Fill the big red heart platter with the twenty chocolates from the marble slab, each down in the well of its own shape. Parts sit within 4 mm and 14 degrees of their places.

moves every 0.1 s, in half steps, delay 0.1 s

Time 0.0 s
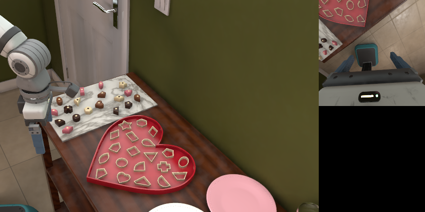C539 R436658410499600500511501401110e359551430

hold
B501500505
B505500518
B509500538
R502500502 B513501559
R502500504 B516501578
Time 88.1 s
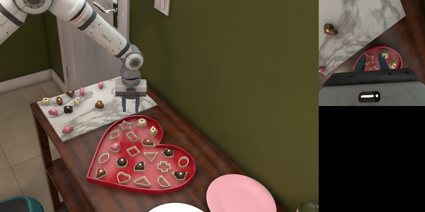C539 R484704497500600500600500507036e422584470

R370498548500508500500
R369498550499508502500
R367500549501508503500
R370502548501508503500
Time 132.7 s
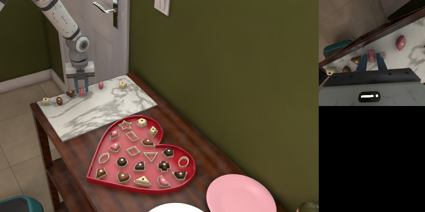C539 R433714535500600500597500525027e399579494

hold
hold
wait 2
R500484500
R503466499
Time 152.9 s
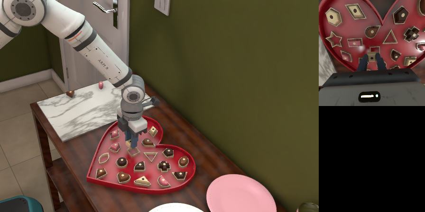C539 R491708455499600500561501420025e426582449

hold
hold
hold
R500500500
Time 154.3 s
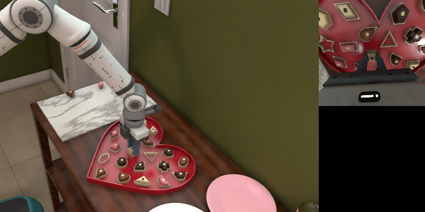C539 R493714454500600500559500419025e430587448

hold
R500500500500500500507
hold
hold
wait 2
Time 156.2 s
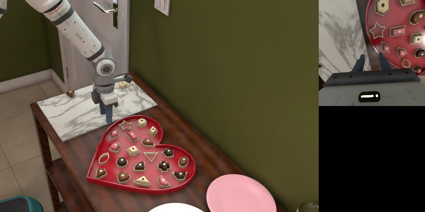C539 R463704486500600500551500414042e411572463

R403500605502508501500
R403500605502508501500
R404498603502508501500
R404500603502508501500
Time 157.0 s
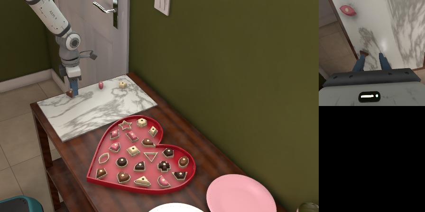C539 R426706524500600500542500409042e393569485

R483514518
hold
hold
hold
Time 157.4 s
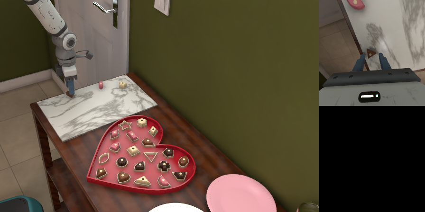C539 R423709528500600500541500409042e392571489

hold
R500512500
R500524500
R502530501
R502524501
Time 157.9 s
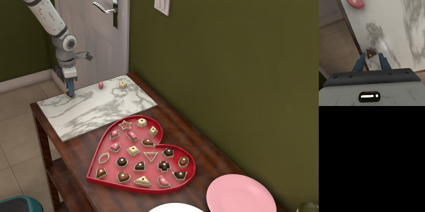C539 R423711528500600500541500409042e393572490

R500512500
hold
hold
hold
R500500500500500500485
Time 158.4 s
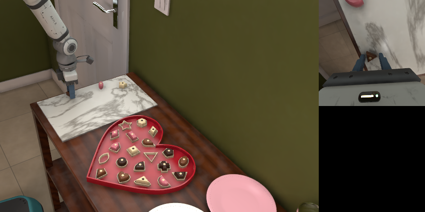C539 R423714528500600500541500409042e394574492

hold
hold
hold
hold
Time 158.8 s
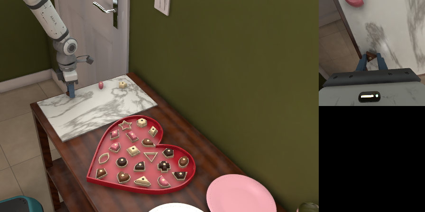C539 R423714528500600500541500409029e394574492

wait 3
R500482500
R501464498
R510454487500502500500
R525458474498504499500
R551468451498506499500
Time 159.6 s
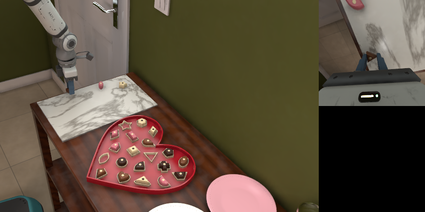C539 R424708527500600500541500409029e392571489

R573478432500508500500
R593490413500510500500
R603496406500512500500
R604500403498512499500
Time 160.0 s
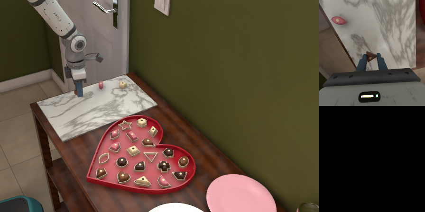C539 R437704515500600500536500407029e397569480

R603500400498512499500
R603500400498510499500
R605500401498512499500
R605500401498512499500
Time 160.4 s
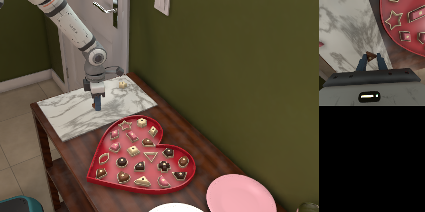C539 R458704496500600500529500404029e408571469

R605500401499512497500
R605500401501510498500
R605500401500512500500
R605500401498512499500
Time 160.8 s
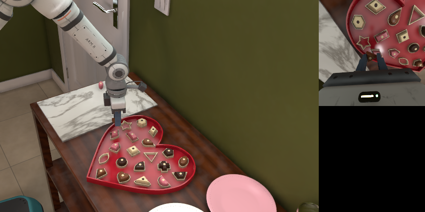C539 R479703476500600500521500402029e418576459

R603502402498512499500
R595510409498510499500
R584520422498510499500
R562524443
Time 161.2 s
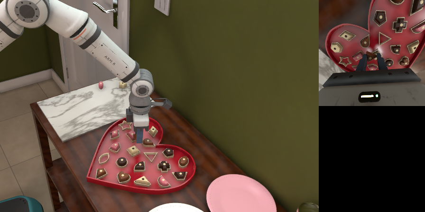C539 R499704457499600500513500401029e429585449

R538522465499504497500
R516512483
hold
hold
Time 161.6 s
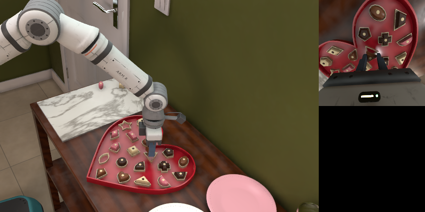C539 R508708448500600500510500400029e435593445

hold
R500500500
hold
hold
R500512500
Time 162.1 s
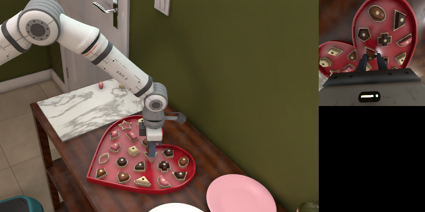C539 R509708448500600500510500400029e435593445

R499524502
R501530503
R502524501
hold
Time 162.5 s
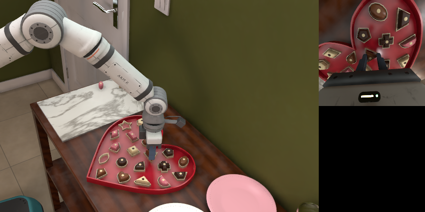C539 R509713449500600500510500400029e436595445

R498504499
hold
hold
hold
R500500500502500501508
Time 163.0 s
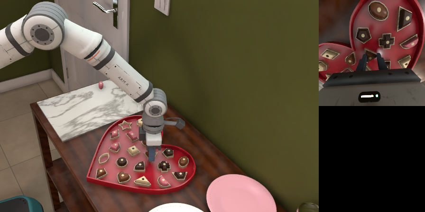C539 R509714449500600500510500400029e437596445

hold
R501500498500500500500
hold
hold
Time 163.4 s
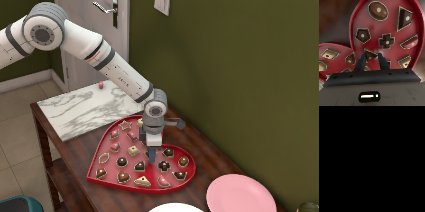C539 R509714448500600500510500400037e437596445

hold
R499482502500500500511
R498464504
R495454515500494500500
R488458530500486500500
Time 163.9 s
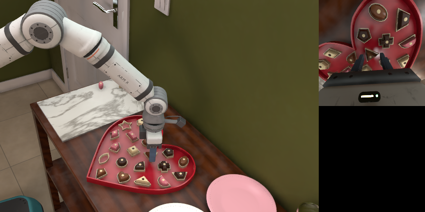C539 R509711449500600500510500400048e436594445

R480468561500474500500
R471478588500462500500
R464490611500452500500
R462496621499448502500
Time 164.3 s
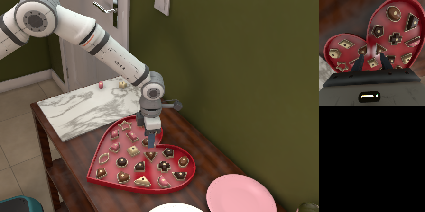C539 R505704460500600500526500403048e431589451

R460500625499446502500
R459500627500446500500
R459500627502446501500
R459498627502446501500
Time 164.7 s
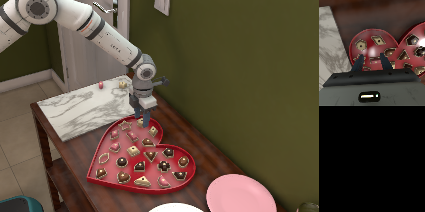C539 R497704484500600499559499419048e427587463

R459500627500446500500
R457500626500446500500
R457500626500446500500
R460500625502446501500
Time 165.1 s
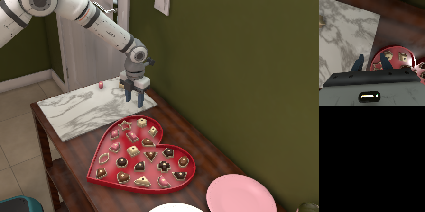C539 R489704509500600499585500447048e423588476

R460498625502446501500
R459500622502446501500
R462510615500450500500
R466520601500456500500
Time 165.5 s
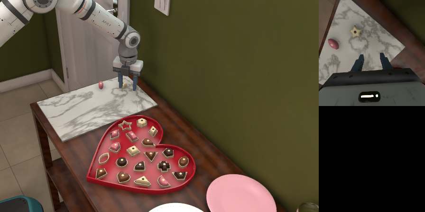C539 R481704534500600500598500482048e419592489

R476526575500468500500
R484520548502480501500
R493512521
hold
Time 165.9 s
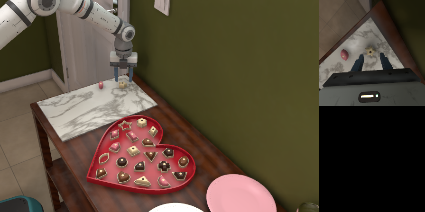C539 R475708550500600499600500506048e417599498

R500500500501500498500
hold
hold
R500512500
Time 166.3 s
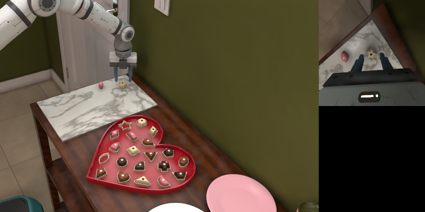C539 R475709551500600500600500507048e417599499

R500524500
R498528499
R498524499
hold
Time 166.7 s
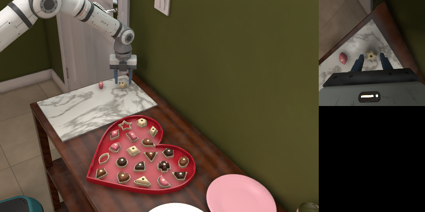C539 R475712551500600500600500507048e418601500

R500506500
hold
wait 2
R500498500500500500485
hold
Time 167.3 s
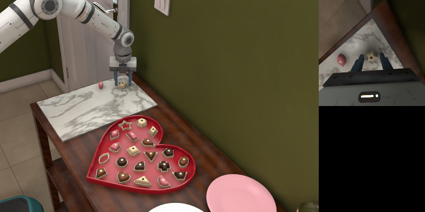C539 R475714551500600500600500507048e418602500

hold
hold
hold
hold
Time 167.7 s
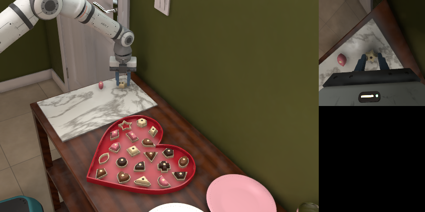C539 R475714551500600500600500507035e418602500

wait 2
R500482500
R499464497
R502454486500496500500
R504458467500492500500
R509468438500486500500
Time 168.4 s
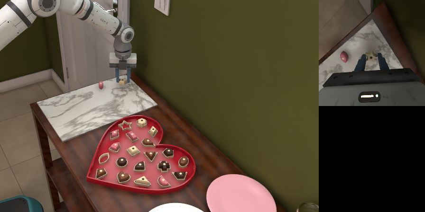C539 R475709550500600500600500508035e417599498

R512478413500480500500
R515490390499474502500
R518496380499472502500
R516500375500470500500
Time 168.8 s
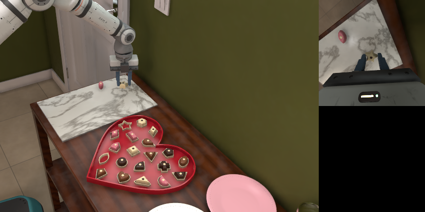C539 R477704535500600500598500521035e417590489

R516498375498470499500
R516500375498470499500
R517502378498470499500
R515510386500472500500
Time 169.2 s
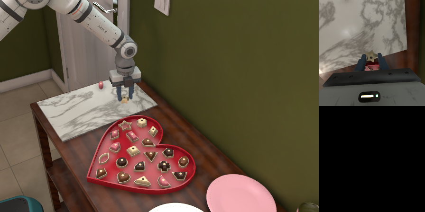C539 R481704510500600500591500541035e419584476

R513518400500476500500
R509524427497484501500
R507522452497490501500
R503512479498494499500
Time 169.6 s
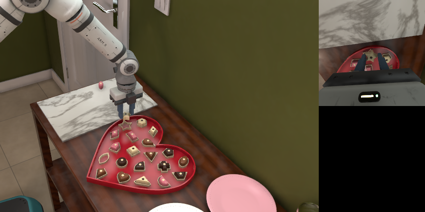C539 R483707490500600501583500555035e422582467

R500504491
hold
hold
hold
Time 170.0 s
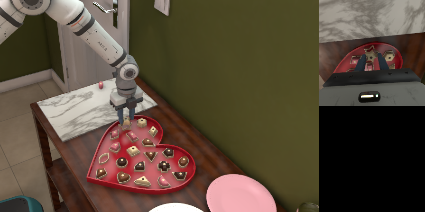C539 R484709487500600500582500558035e423583465

R499512502
R499524502
R500528500
R500522500
R500512500
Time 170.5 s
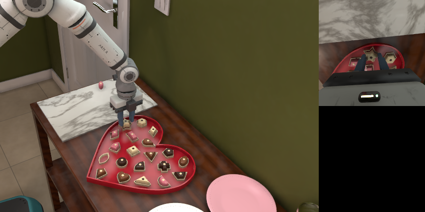C539 R484712487500600500582500558035e424585466

R500506500
hold
hold
R500500500500500500508
hold
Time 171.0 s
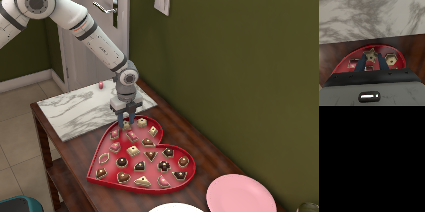C539 R484714487500600500582500558035e425586466

hold
hold
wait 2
R500482500
R499464502
